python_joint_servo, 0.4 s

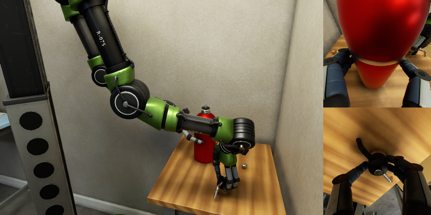R joints 32 10 68 36 -96 63, 455 -377 818, 0 0 -100, -11 -99 0, 37, tips 0 -27 145, 12 28 147, -12 27 146. L joints -27 11 53 86 -62 -9, 514 -168 891, 59 -73 -34, -78 -63 0, 89, tips 0 52 145, 12 -54 147, -12 -54 147. Torso joints 773. Base. Camera 1 -871 1333, 39 86 -33, 91 -42 -4
right.servo_j([0.555, 0.176, 1.180, 0.628, -1.674, 1.092])
right.gripper.move(0.037)
right.move_thumb(0.000, -0.027, 0.145)
right.move_index(0.012, 0.028, 0.147)
right.move_middle(-0.012, 0.027, 0.146)
left.servo_j([-0.471, 0.190, 0.922, 1.502, -1.079, -0.157])
left.gripper.move(0.089)
left.move_thumb(0.000, 0.052, 0.145)
left.move_index(0.012, -0.054, 0.147)
left.move_middle(-0.012, -0.054, 0.147)
torso.move(0.773)
base.move(0.000, 0.000, 0.000)

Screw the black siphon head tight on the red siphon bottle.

right.servo_j([0.482, 0.067, 1.602, 0.686, -1.841, 1.377])
right.gripper.move(0.023)
right.move_thumb(0.000, -0.009, 0.139)
right.move_index(0.012, 0.012, 0.143)
right.move_middle(-0.012, 0.013, 0.143)
left.servo_j([-0.470, 0.188, 0.924, 1.502, -1.081, -0.156])
left.gripper.move(0.074)
left.move_thumb(0.000, 0.034, 0.145)
left.move_index(0.012, -0.038, 0.147)
left.move_middle(-0.012, -0.038, 0.147)
